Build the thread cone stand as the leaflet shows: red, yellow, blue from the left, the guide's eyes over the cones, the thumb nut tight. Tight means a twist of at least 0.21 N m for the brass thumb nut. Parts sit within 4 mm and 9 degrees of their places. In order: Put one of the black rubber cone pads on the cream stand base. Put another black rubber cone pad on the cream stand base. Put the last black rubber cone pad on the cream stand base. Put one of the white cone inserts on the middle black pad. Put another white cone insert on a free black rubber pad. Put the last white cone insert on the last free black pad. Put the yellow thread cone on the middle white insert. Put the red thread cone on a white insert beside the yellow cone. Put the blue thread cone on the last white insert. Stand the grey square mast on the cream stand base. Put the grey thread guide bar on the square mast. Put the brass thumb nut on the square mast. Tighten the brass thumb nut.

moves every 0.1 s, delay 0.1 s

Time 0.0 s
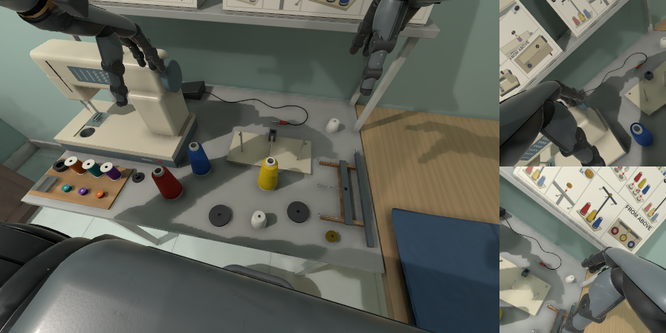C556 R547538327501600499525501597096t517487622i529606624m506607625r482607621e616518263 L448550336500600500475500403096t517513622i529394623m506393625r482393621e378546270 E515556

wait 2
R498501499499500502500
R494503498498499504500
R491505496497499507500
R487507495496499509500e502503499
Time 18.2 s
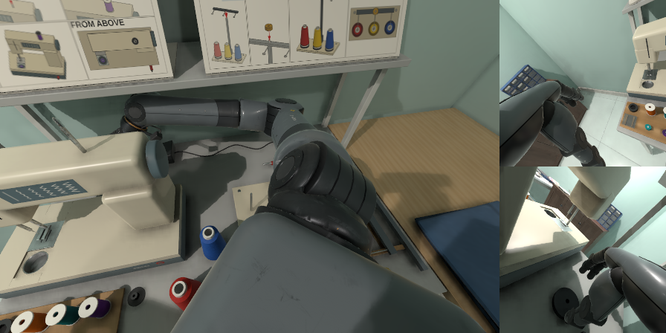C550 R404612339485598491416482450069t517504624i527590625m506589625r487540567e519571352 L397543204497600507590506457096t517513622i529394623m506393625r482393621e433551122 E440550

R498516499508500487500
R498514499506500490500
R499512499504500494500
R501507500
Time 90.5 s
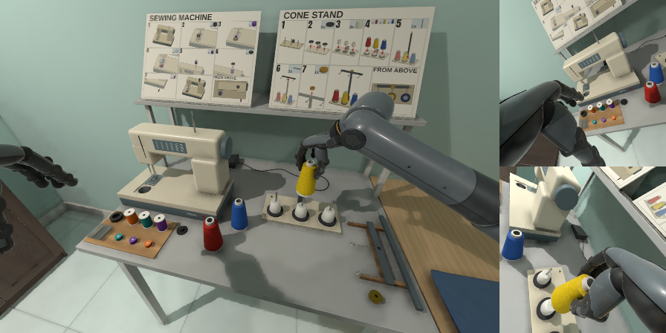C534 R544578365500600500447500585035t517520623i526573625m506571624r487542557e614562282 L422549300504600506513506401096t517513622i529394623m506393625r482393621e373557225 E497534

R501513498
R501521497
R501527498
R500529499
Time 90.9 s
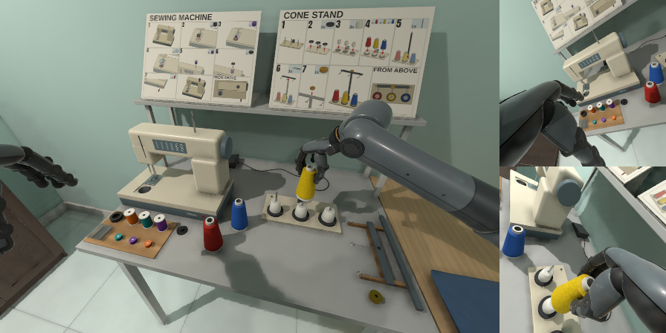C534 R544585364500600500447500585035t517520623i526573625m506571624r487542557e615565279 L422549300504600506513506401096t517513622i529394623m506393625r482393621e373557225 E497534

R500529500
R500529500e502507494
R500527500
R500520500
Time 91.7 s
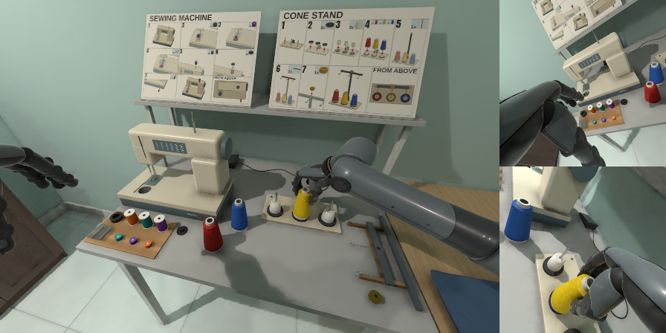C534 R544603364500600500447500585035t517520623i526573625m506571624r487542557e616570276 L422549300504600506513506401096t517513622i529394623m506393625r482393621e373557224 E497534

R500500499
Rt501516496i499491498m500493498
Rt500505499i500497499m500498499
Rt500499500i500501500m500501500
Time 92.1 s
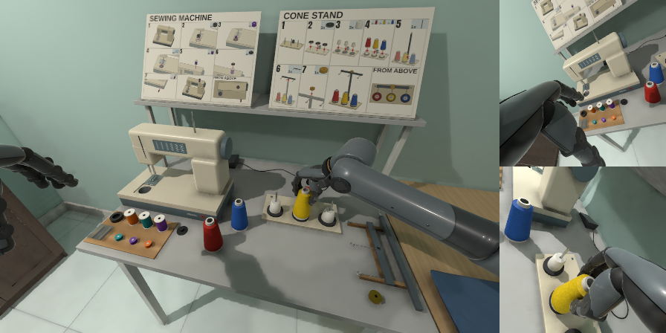C534 R544603364500600500447500585036t517520623i526573625m506571624r487542557e616570276 L422549300504600506513506401096t517513622i529394623m506393625r482393621e373557224 E497534

Rt500499500i500501500m500501500
Rt500499500i500502500m500502500
Rt500498500i500502500m500502500
Rt500495500i501505500m500506500r500499502
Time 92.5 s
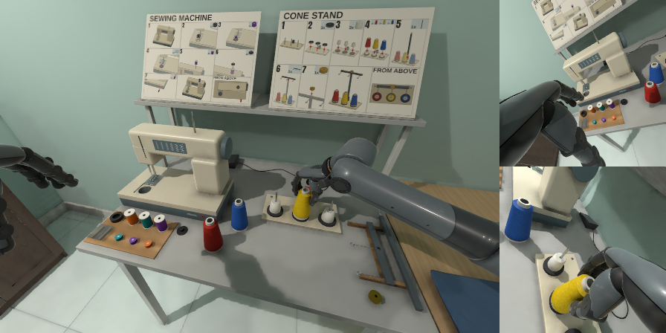C534 R544603364500600500447500585041t516518623i526576625m506574624r487542557e616570276 L422549300504600506513506401096t517513622i529394623m506393625r482393621e373557224 E497534

Rt500490500i501510500m500511500r500499505
Rm500510500r500498506
Rr500499506
Rr500499505
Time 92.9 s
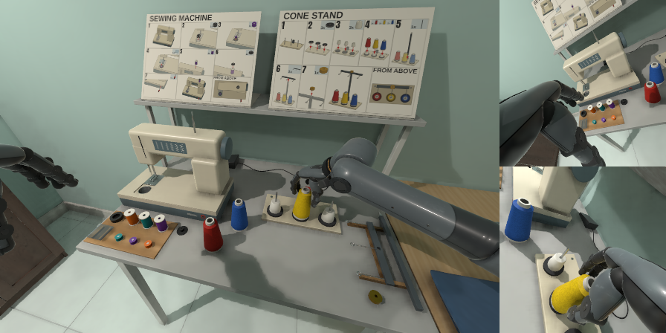C534 R544603364500600500447500585060t516508623i527585625m506585624r487540563e616570276 L422549300504600506513506401096t517513622i529394623m506393625r482393621e373557225 E497534

Rr500500503
R500498500t501499500r500500502
R500488500
R499477500
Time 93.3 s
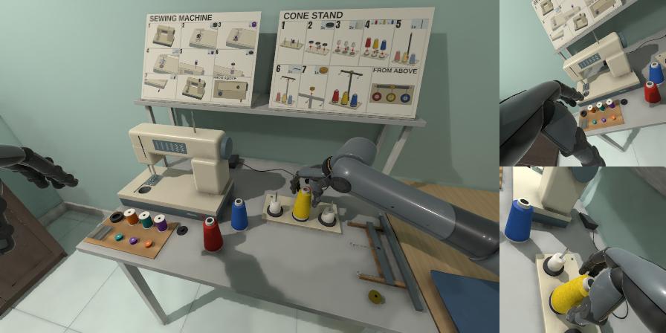C534 R544601364500600500447500585062t517507623i527586625m506586624r487540566e616570276 L422549300504600506513506401096t517513622i529394623m506393625r482393621e373557224 E497534

R494467498
R486465495
R471478490
R458494485
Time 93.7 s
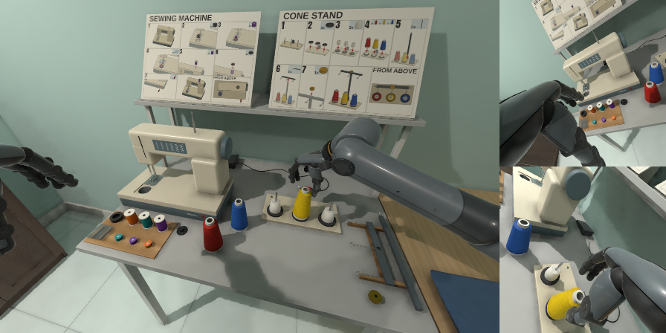C534 R538589362500600500447500585062t517507623i527586625m506586624r487540567e613566281 L422549300504600506513506401096t517513622i529394623m506393625r482393621e373557225 E497534

R452503483
R451504483
R451504483
R452503483
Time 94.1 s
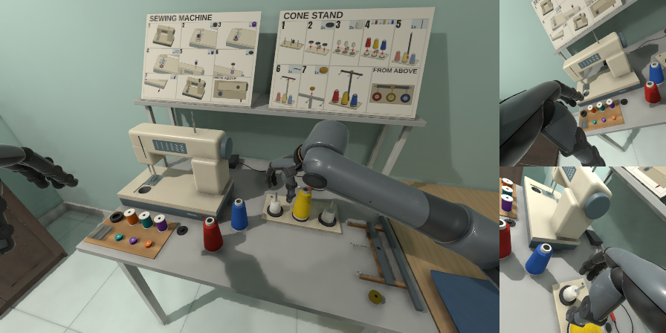C534 R517590354500600500447500585062t517507623i527586625m506586624r487540567e605570290 L422549300504600506513506401096t517513622i529394623m506393625r482393621e373557224 E497534

R452504482
R452504482
R452504483
R452504483e466502520
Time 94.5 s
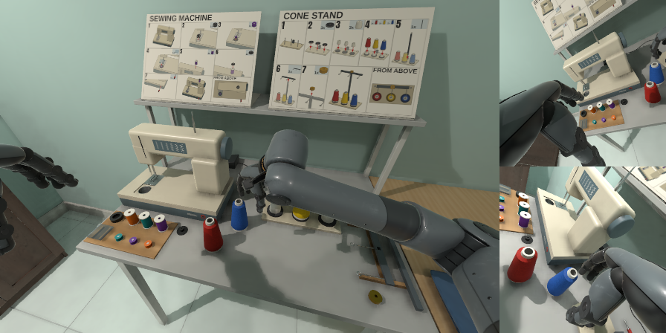C534 R494592346501600500447500585062t517507623i527586625m506586624r487540567e592573299 L422549300504600506513506401096t517513622i529394623m506393625r482393621e373557225 E497534

R452504483e466501518
R453503483e464501516
R461503486e468501512
R471502489e476500508
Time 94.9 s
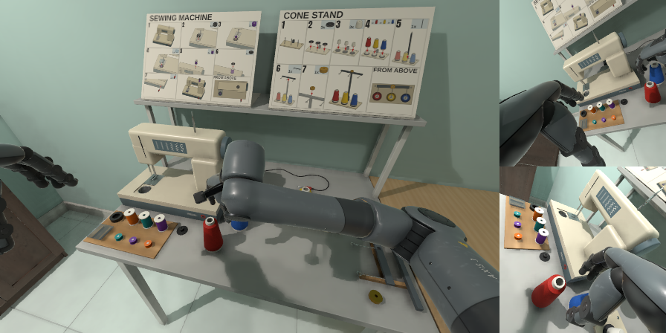C534 R477593340501600500447501585062t517507623i527586625m506586624r487540567e577573306 L422549300504600506513506401096t517513622i529394623m506393625r482393621e373557225 E497534

R485501494
hold
hold
hold
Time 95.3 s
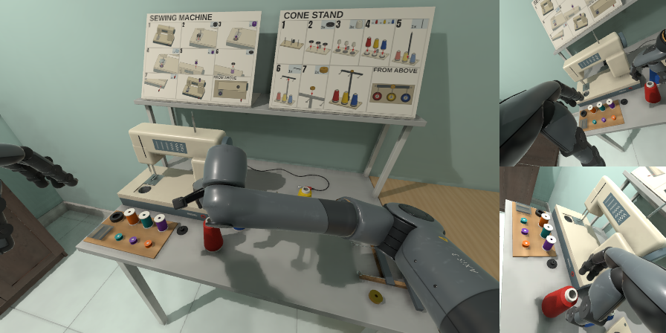C534 R473593338500600500447500585062t517507623i527586625m506586624r487540567e573573307 L422549300504600506513506401096t517513622i529394623m506393625r482393621e373557225 E497534

R499508499
R498516499
R499523499
R500526499
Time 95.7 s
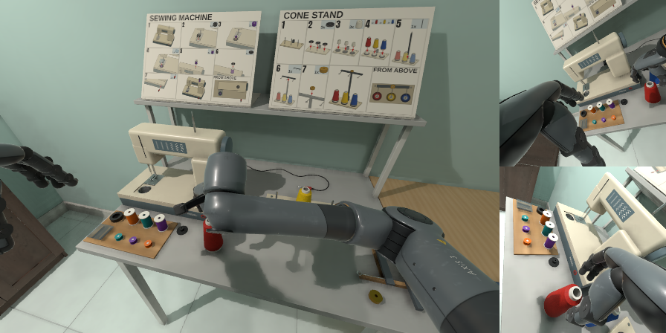C534 R473601338500600500447500585062t517507623i527586625m506586624r487540567e574576306 L422549300504600506513506401096t517513622i529394623m506393625r482393621e373557225 E497534

R501524500
R500518500
R500510500
hold
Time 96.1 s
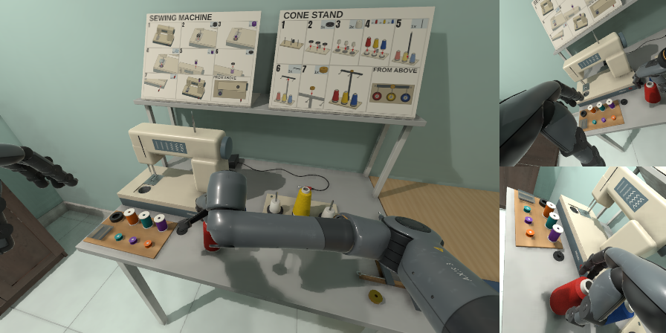C534 R473607338500600500447500585062t517507623i527586625m506586624r487540567e574580304 L422549300504600506513506401096t517513622i529394623m506393625r482393621e373557225 E497534

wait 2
Rt500506500i499494500m500494500
Rt500512500i499489500m500489500
Rt500512500i499488500m500488500
Rt500511500i499488500m500488500
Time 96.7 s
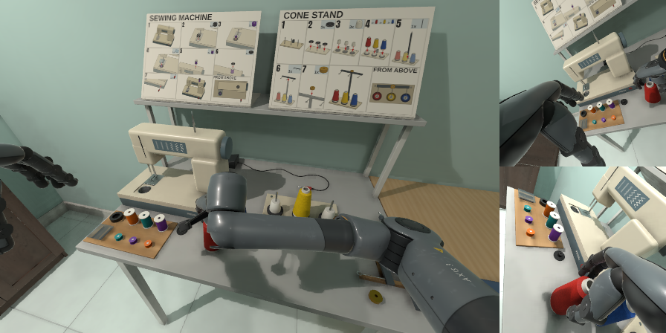C534 R473607338500600500447500585046t517515624i526578625m506578624r487540567e574580304 L422549300504600506513506401096t517513622i529394623m506393625r482393621e373557225 E497534

Rt500497500i500495500m500495500
Rt500498500i500499500m500501500
Rt501508499i500497499m500498499r500500499
Rt501517497i499493498m500494498r500500497
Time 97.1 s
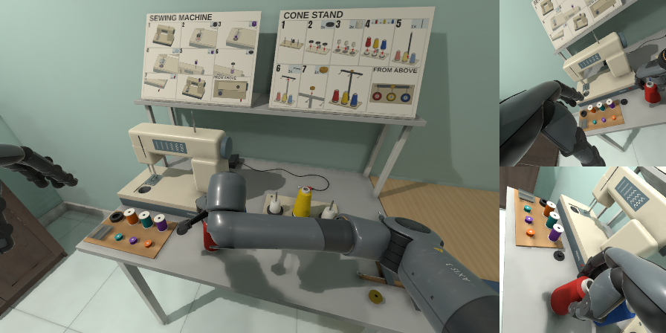C534 R473607338500600500447500585040t517516624i526573625m506572625r487540567e574580304 L422549300504600506513506401096t517513622i529394623m506393625r482393621e373557225 E497534

Rt501521496i499490498m500491497
Ri499489498r500500497
R500496500t502520495i499487497m500490497r500500497
R500489500r500500497
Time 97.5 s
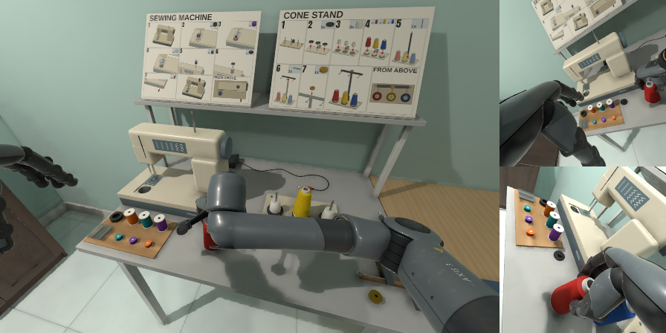C534 R473607338500600500447500585035t516520623i526572625m506571624r487540562e574579304 L422549300504600506513506401096t517513622i529394623m506393625r482393621e373557225 E497534

R502477501r500500497
R505464503500501500500r500500497
R508455504e501479507
R510451506500501500500r500501498e502476507
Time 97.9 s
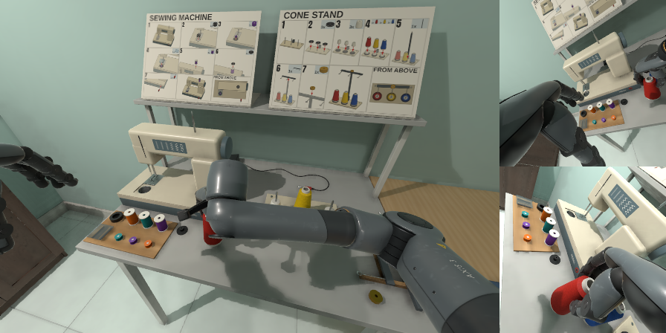C534 R474596338500600500448500585035t517519623i526572625m506570624r487540559e574574306 L422549300504600506513506401096t517513622i529394623m506393625r482393621e373557225 E497534

R513451508500502500500e502477506
R517453511500503500500e505479504
R525461516500504500500r500501499e510482501
R533473521500505500500e517488497
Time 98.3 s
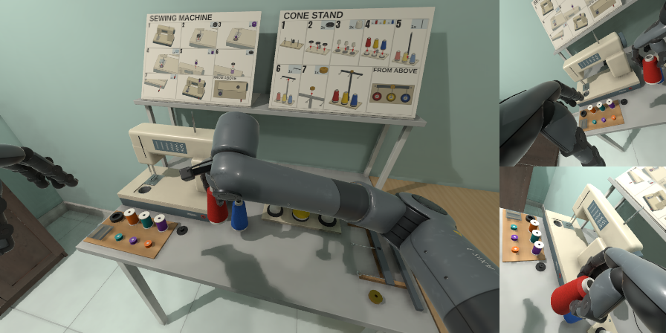C534 R481576343500600500450500587035t517519623i526572625m506570624r487541558e577565308 L422549300504600506513506401096t517513622i529394623m506393625r482393621e373557224 E497534

R540487525500506500500e522495493
R542499527500506500500e524501490
R543507528500507500500e527504487
R543510527500507500500
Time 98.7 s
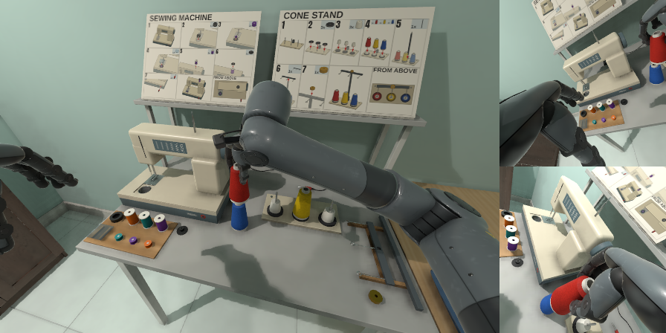C534 R497572354500600500458500591035t517519623i526572625m506570624r487542557e587564304 L422549300504600506513506401096t517513622i529394623m506393625r482393621e373557224 E497534

R542511527500506499500
R542511527500506499500
R538510524500506500500
R531508519500505500500
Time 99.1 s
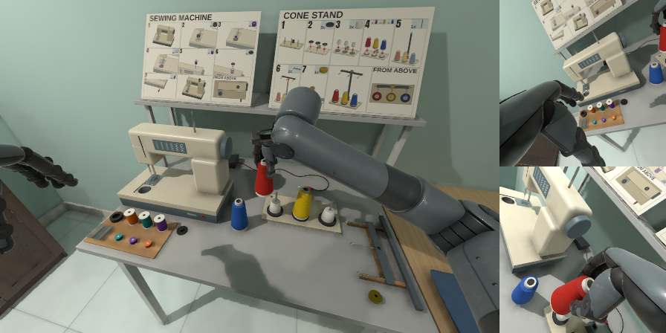C534 R517577367500600499468500595035t517519623i526572625m506570624r487542557e596566298 L422549300504600506513506401096t517513622i529394623m506393625r482393621e373557224 E497534

R519505512501503500500
R508502505
hold
hold
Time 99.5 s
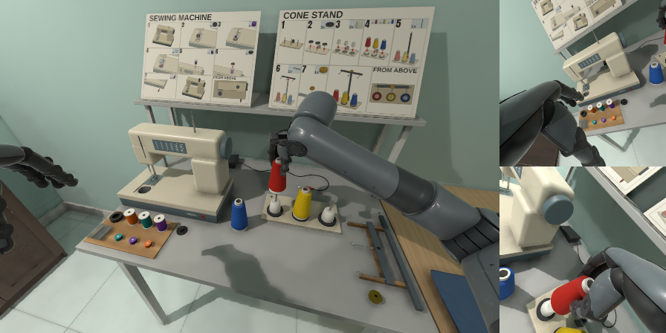C534 R522578370500600500471500596035t517519623i526572625m506570624r487542557e598567297 L422549300504600506513506401096t517513622i529394623m506393625r482393621e373557224 E497534

hold
R500505499
R500512498
R500521498
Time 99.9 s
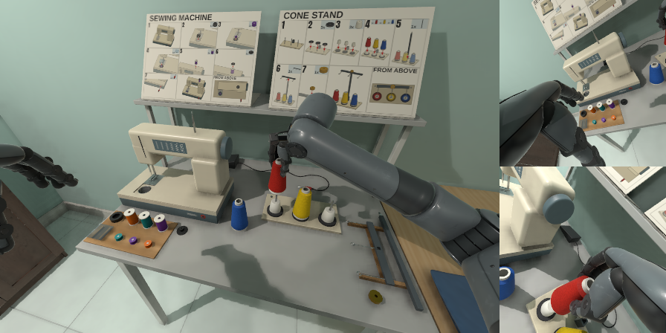C534 R522581369500600500470500596035t517519623i526572625m506570624r487542557e598568296 L422549300504600506513506401096t517513622i529394623m506393625r482393621e373557225 E497534

R500526499
R499529500
R500529500
R500529500
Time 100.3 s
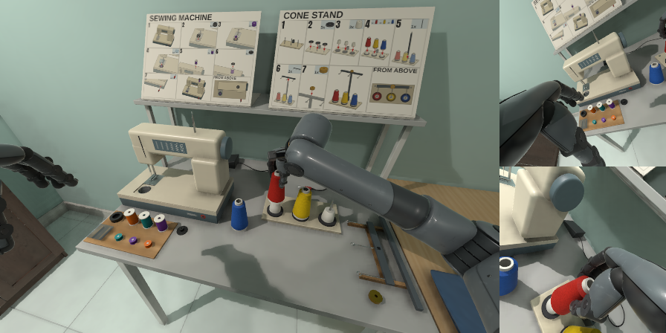C534 R522594369500600500471500596035t517519623i526572625m506570624r487542557e599573294 L422549300504600506513506401096t517513622i529394623m506393625r482393621e373557224 E497534

R500526499
R500520499
R500514500
R500506500
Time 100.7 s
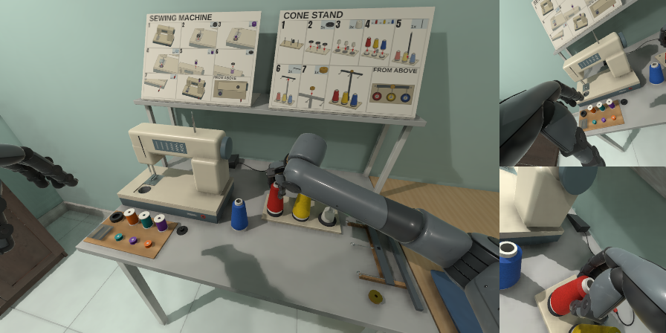C534 R522602369500600500471500596035t517519623i526572625m506570624r487542557e600577292 L422549300504600506513506401096t517513622i529394623m506393625r482393621e373557225 E497534

R500502500
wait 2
Rt502516497i499491498m500493498r500501500
Rt501505499i500497499m500497499
Rt500499500i500501500m500501500r500499500
Rt500499500i500501500r500499500
Rt500499500i500502500m500502500
Rt500498500i500502500m500502500
